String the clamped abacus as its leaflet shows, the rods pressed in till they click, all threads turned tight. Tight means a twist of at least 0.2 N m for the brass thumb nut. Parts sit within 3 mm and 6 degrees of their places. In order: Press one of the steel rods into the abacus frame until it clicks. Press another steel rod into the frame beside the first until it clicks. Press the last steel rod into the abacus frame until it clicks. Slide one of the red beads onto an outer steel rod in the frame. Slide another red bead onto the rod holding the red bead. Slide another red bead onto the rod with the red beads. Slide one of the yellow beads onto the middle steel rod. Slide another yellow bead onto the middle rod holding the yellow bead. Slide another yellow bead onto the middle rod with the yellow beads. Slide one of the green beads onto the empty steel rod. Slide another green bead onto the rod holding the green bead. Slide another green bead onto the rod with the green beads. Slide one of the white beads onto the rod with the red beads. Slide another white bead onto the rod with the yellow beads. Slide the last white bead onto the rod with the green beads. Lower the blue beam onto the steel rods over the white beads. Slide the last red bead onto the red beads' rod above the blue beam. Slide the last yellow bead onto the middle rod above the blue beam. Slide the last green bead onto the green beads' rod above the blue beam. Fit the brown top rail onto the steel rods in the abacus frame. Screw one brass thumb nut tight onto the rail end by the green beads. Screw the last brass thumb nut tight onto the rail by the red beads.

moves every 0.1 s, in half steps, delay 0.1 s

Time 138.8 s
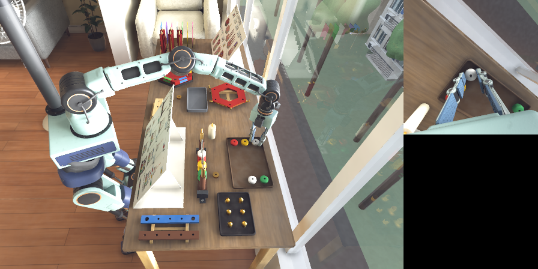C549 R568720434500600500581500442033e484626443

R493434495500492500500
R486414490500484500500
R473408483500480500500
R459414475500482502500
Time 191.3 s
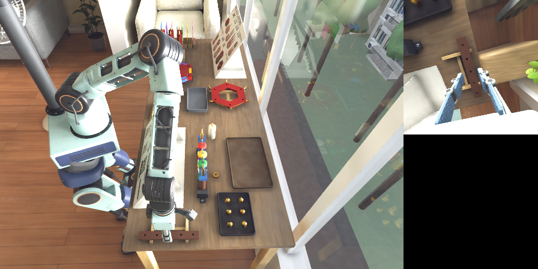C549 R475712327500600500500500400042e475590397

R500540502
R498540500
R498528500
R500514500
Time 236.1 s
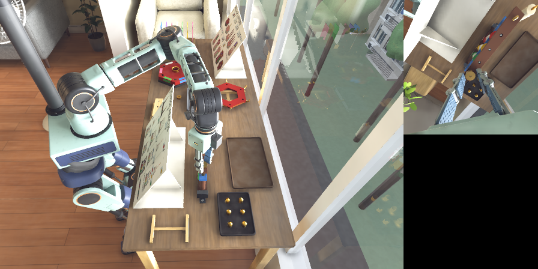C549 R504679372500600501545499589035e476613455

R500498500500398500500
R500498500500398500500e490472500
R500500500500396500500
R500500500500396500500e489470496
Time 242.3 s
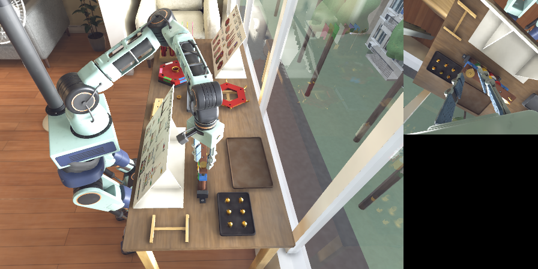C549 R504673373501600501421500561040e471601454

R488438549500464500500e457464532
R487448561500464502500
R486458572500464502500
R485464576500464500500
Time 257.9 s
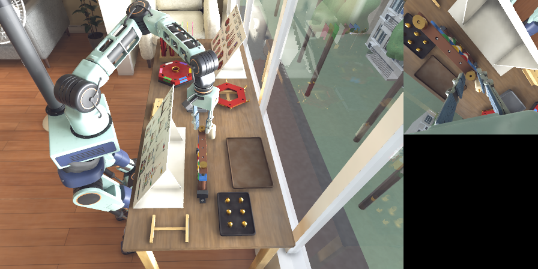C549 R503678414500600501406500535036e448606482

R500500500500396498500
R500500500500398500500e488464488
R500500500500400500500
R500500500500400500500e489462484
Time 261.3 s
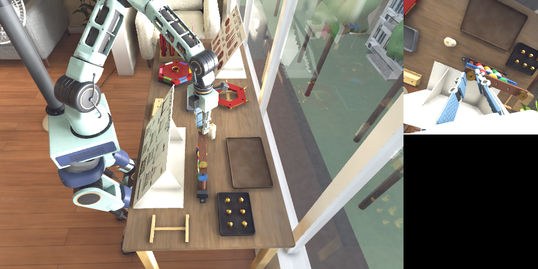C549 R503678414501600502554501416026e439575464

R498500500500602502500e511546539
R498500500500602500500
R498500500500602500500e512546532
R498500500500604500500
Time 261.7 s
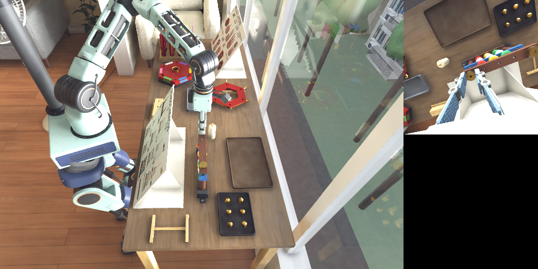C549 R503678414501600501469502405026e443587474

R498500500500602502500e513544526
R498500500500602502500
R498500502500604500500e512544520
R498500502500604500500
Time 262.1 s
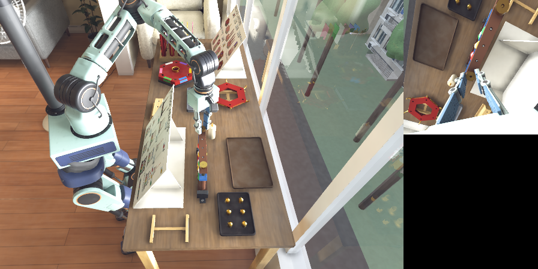C549 R503678414501600501416501446026e445594478

R498500502500602502500e511542516
R500500502500604500500
R500500502500604500500e512540512
R500500502500604500500
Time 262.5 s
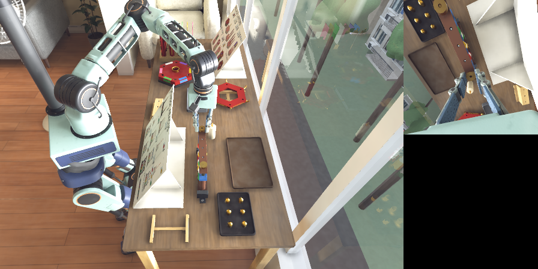C549 R503678414501600501402501522026e447603482

R500500502500602500500e512538508
R500500502502604500500
R500500502500602500500e509534506
R500500502500602500500
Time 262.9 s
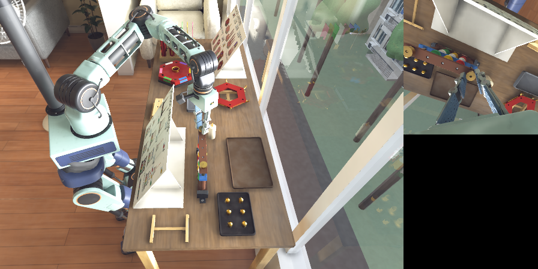C549 R503678414501600501454500589026e450613484

R502500502500604500500e511532502
R502500500502602500500
R502502500500602500500e510528500
R502502500500604500500e509532503
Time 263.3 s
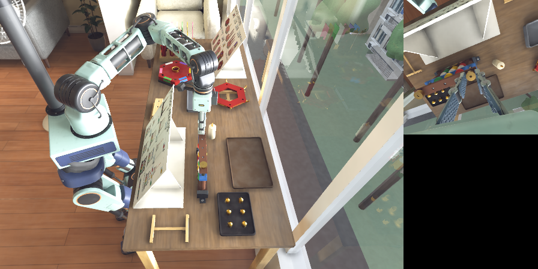C549 R503678414500600501521499598026e451617485

R502502500500594500510
R500502500500558500509e506516499
R500502500500522500500
R500500498
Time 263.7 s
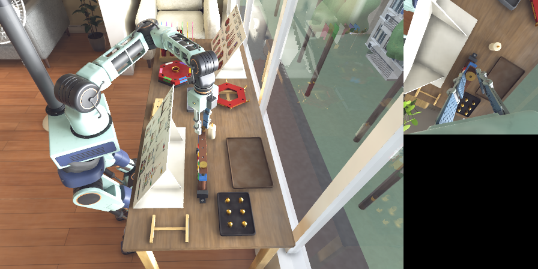C549 R503678414500600501570499571035e453623485

hold
hold
hold
R500500500500456500500
R500500500500412500500e494478499
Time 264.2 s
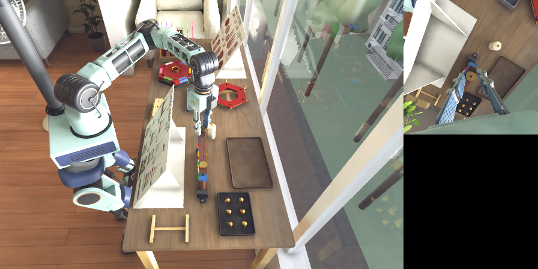C549 R503678414500600501567499574035e453622485

R500498500500398500500
R500498500500398500500e492474499
R500498500500398500500
R500500500500396500500e491472497
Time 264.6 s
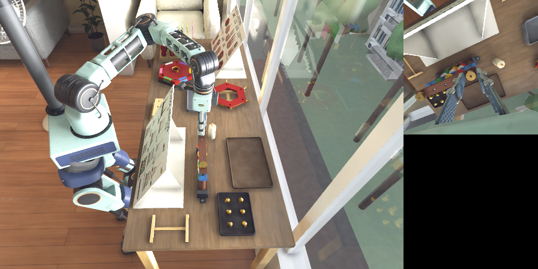C549 R503678414500600501496499600035e451615484

R500500502500398500500
R500500502500398500500e489468496
R500498500500396500500e491468494
R500500500500396500500
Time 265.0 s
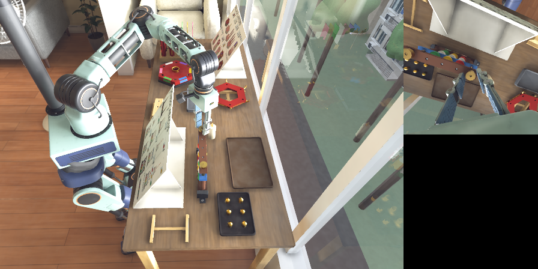C549 R503678414500600501427499568035e449609483

R500500500500396500500e490466492
R500500500500396500500
R500500500500398500500e490464488
R500498500500398500500
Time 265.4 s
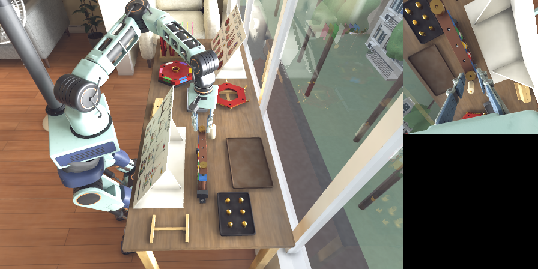C549 R503678414500600501400500495035e446600481

R500498500500398500500e489462486
R500500500500398500500
R500500500500396500500e488460480
R500500500500398500500
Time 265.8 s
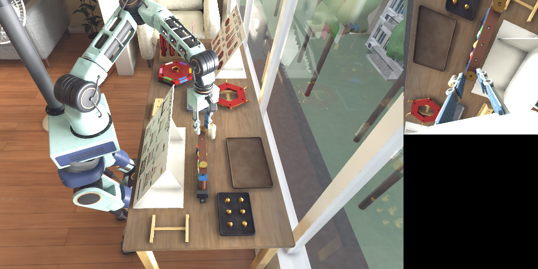C549 R503678414500600501432501426035e444591477

R500500500500398500500e488460476
R500498500500396498500
R500498498500398498500e489458472
R500500500500398500500
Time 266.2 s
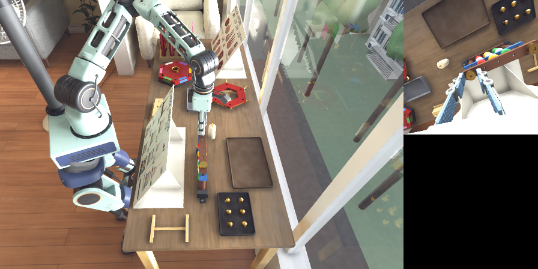C549 R503678414501600501504501400035e441582471

R502502500500398500500e492462465
R500500500500398500500
R500498500498398500500e487462462
R500498500500396500500e489464461
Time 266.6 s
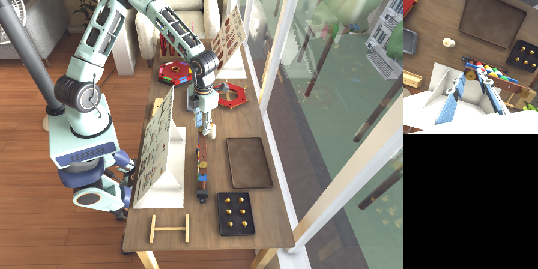C549 R503678414500600502573501432035e439573462

R500500500500396500500
R500500500500404500500e491468459
R500500500500440498500
hold
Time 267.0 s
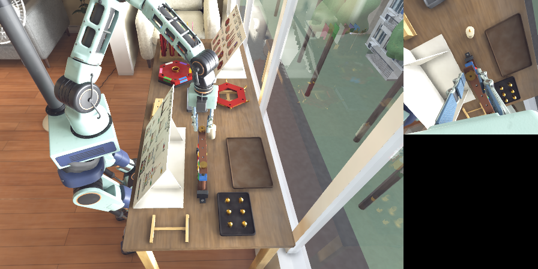C549 R503678414500600501600500498035e437567454

R500500500500498500500
R500500500500500500478
hold
hold
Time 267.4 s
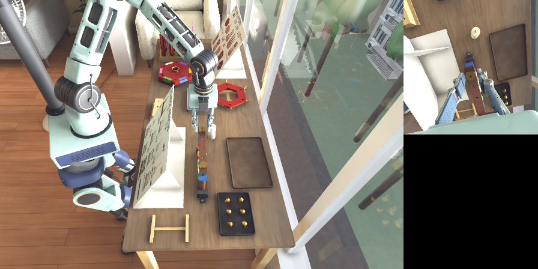C549 R503678414501600501600499502028e437566454

hold
hold
hold
R500500500500544500500
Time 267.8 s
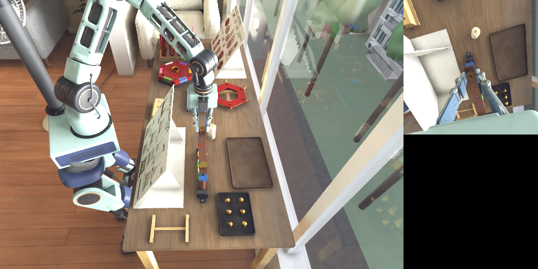C549 R503678414501600501600499501026e437566454

R500500500500588500500e509530541
R500500500500602502500
R500500500500604502500e512542547
R500500500500604502500
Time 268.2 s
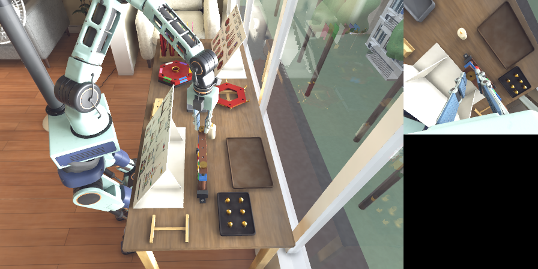C549 R503678414501600501582500443026e439573463

R500500500500602502500e514544542
R500500500500602500500
R500500500500602500500e513544536
R500500500500602502500
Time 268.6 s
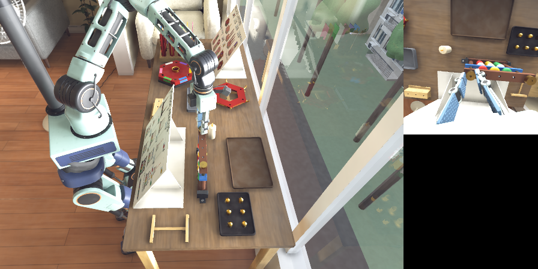C549 R503678414501600501527501404026e441580469

R500500500500604502500e513546530
R500500500500604500500
R500500500500600500500e511544527
R500500500500600500500
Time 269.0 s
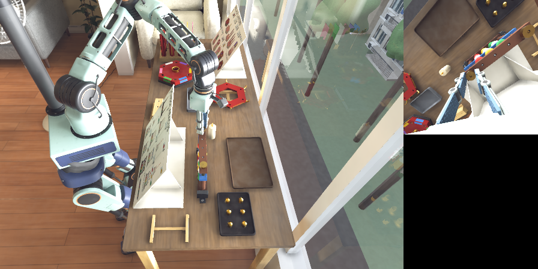C549 R503678414500600501443501418026e444592477

R500500500500604500500e512542520
R500500500500604500500
R500500502500602500500e511542516
R500500502500604500500
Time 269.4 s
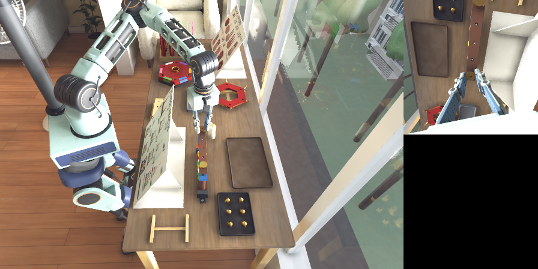C549 R503678414501600501404501472026e446599480

R500500502500604500500e510540512
R500500502500602500500
R500500502500602500500e510536508
R500500500500602500500
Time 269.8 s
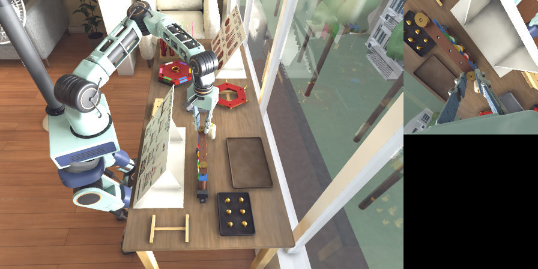C549 R503678414501600501418500557026e449610484

R500502500500602500500e511532504
R500502500500602500500e511534504
R500502500500604500500e511532502
R500502500502604500500e509530503
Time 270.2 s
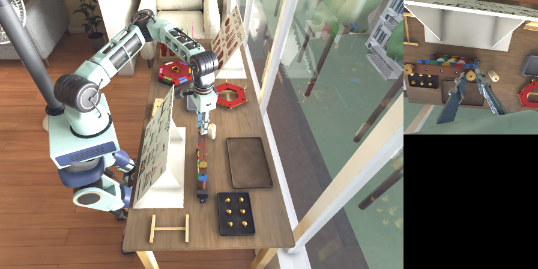C549 R503678414501600501482499598026e451617485

R500502500502602500500
R500502500500602500500e508528501
R500502500500596500510
R500502500500562500509
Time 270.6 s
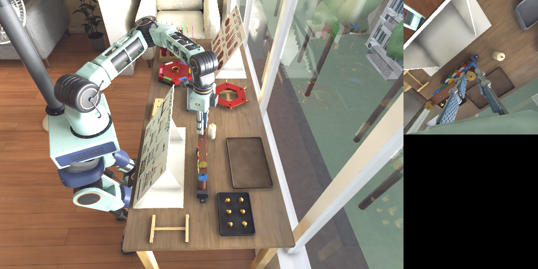C549 R503678414501600501556499583026e452623485

hold
hold
hold
hold
R500500500500456500500e500494498
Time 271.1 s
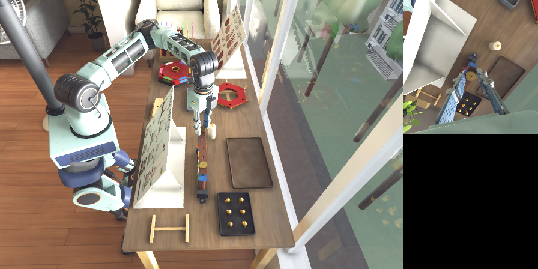C549 R503678414501600501570499572035e453623485

R500498500500414500500
R500498500500398500500e495474497
R500500500500398500500
R500500500500398500500e493474497
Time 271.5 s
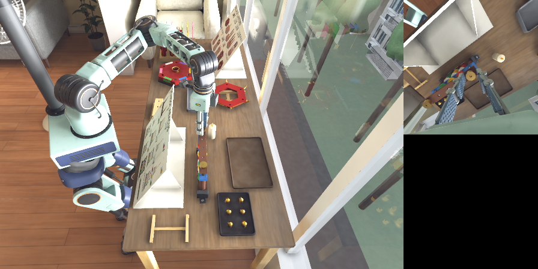C549 R503678414501600501516499599035e451618485

R500498500500396500500
R500498500500396500500e491468495
R500500500500398500500
R500500500500396500500e491470495
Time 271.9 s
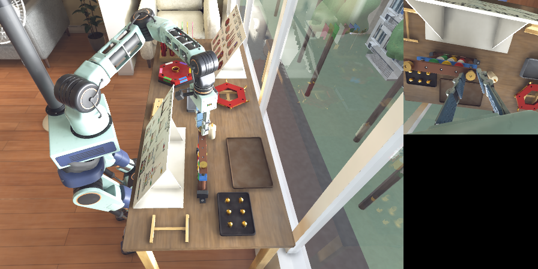C549 R503678414500600501450499586035e450613484

R500500502500396500500
R500500500500396498500e489468494
R500500500500396498500
R500498500500396500500e490464488
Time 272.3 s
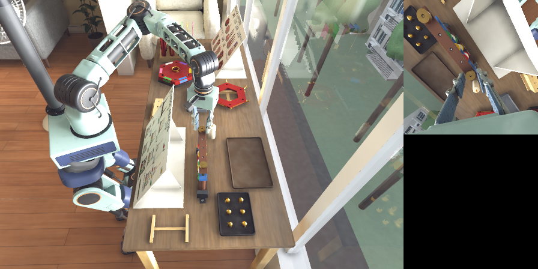C549 R503678414501600502403500526035e448605482

R500498500500396500500
R500500498498398500500e489462486
R500500500498398500500
R502500502500398500500e489460482
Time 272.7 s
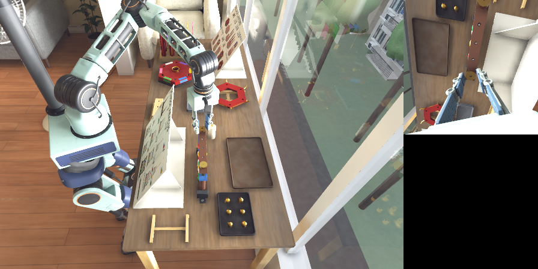C549 R503678414500600501419501441035e445594478

R500500500500396500500
R500500500500398500500e488460478
R500498500500398500500
R500498500500398500500e489460472
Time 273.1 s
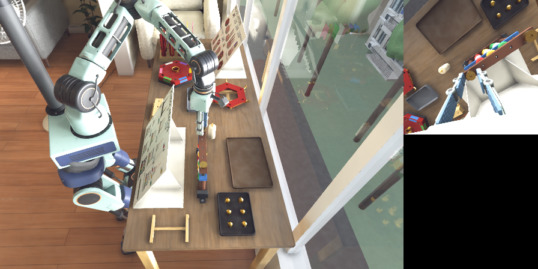C549 R503678414500600501485501401035e442585473

R500500500500398500500
R500500500500398500500e488460468
R500498500500398500500
R500500500500398500500e489462461
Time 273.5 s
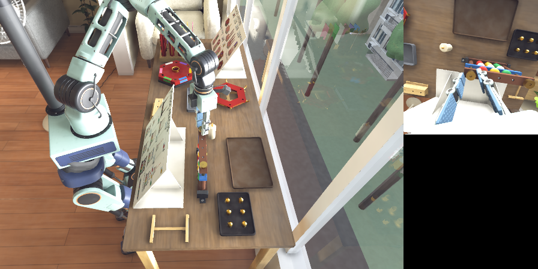C549 R503678414500600501559501419035e440576465

R500500500500398498500
R500500500500396498500e489464459
R500498500500404500500
R500500500500440500500
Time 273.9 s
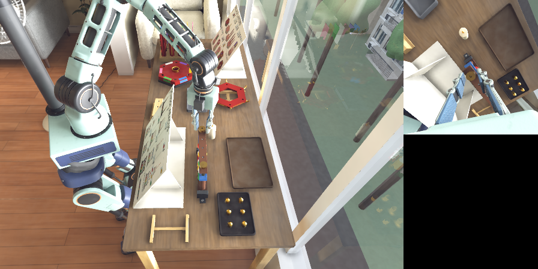C549 R503678414501600501599500484035e438568456

hold
hold
R500500500500502500478
hold
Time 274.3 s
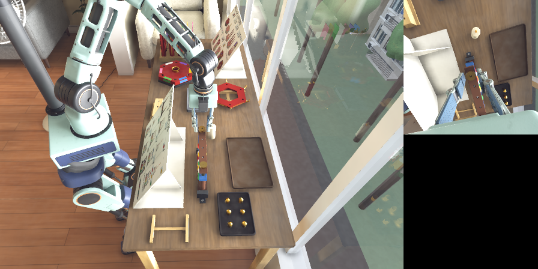C549 R503678414501600501600499501035e437567454

hold
hold
hold
hold
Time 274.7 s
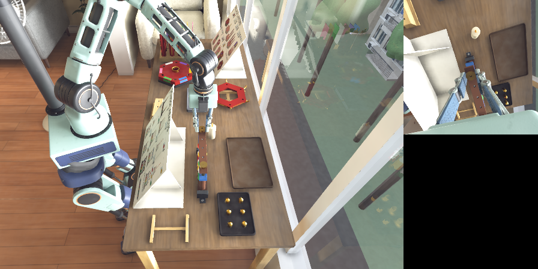C549 R503678414501600501600499501026e437567454

hold
hold
R500500500500542500500e504518524
R500500500500586500500
R500500500498602500500e510538547
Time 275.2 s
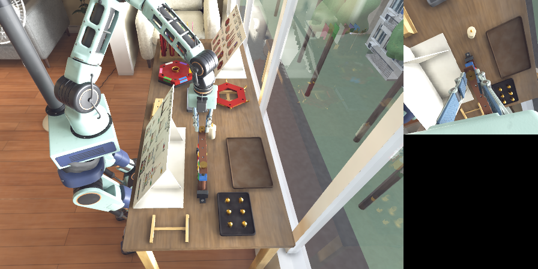C549 R503678414501600502598500478026e438568456

R500500500500602500500
R500500500500604502500e512542545
R500500500500602502500
R500500500500604502500e514548542
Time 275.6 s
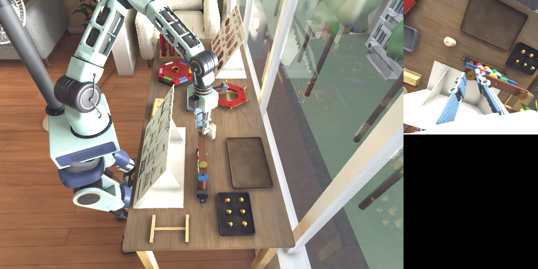C549 R503678414501600502554501416026e440576466

R500500500500604500500
R500500500500602500500e512544532
R500500500500602502500
R500500500500602502500e513544526
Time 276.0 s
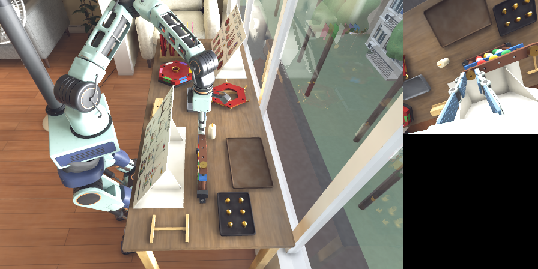C549 R503678414501600501470502405026e443588475

R500500500500604500500
R500500500500604500500e510544523
R500500500500602500500
R500500500500604500500e511542518
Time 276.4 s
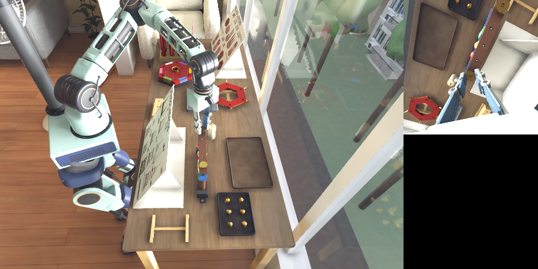C549 R503678414501600501411501454026e446598480

R500500500500604500500
R500502500500604500500e511540514
R500502500500602500500
R500502500500602502500e510538510
